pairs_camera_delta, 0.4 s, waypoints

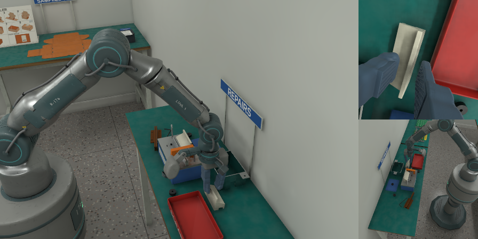R 102 237 1188, 3 85 53, -96 18 -24, 26. Base. Camera 898, -3 -85 -53

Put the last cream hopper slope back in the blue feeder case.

position x=+1 y=+20 z=+12 rotation rx=+0.0 ry=+0.7 rz=-0.1 grip=-16
